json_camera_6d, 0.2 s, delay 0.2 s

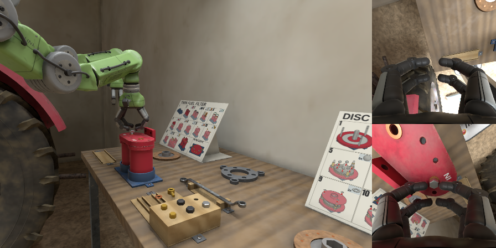R -207 23 867, -2 96 27, -100 -2 1, 20, tips 19 -18 131, 18 17 131, -18 10 130, -18 -11 130. L -368 -95 1180, -2 99 13, 33 13 -93, 15, tips 19 15 131, 18 -16 131, -18 -15 131, -18 16 131. Base. Camera 1109, 2 -99 -14
{"right": {"position": [-0.207, 0.023, 0.867], "rotation": [-0.018, 0.270, -0.963, -1.000, -0.025, 0.012], "gripper": 0.020, "thumb": [0.019, -0.018, 0.131], "index": [0.018, 0.017, 0.131], "middle": [-0.018, 0.010, 0.130], "ring": [-0.018, -0.011, 0.130]}, "left": {"position": [-0.368, -0.095, 1.180], "rotation": [0.944, -0.023, 0.329, 0.329, 0.133, -0.935], "gripper": 0.015, "thumb": [0.019, 0.015, 0.131], "index": [0.018, -0.016, 0.131], "middle": [-0.018, -0.015, 0.131], "ring": [-0.018, 0.016, 0.131]}, "base": [0.000, 0.000, 0.000]}

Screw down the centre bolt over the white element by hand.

{"right": {"position": [-0.210, 0.022, 0.867], "rotation": [0.108, 0.271, -0.957, -0.993, -0.007, -0.114], "gripper": 0.018, "thumb": [0.018, -0.017, 0.131], "index": [0.018, 0.017, 0.131], "middle": [-0.018, 0.017, 0.131], "ring": [-0.018, -0.016, 0.131]}, "left": {"position": [-0.368, -0.095, 1.180], "rotation": [0.944, -0.023, 0.329, 0.329, 0.133, -0.935], "gripper": 0.015, "thumb": [0.019, 0.016, 0.131], "index": [0.018, -0.016, 0.131], "middle": [-0.018, -0.015, 0.131], "ring": [-0.018, 0.016, 0.131]}, "base": [0.000, 0.000, 0.000]}
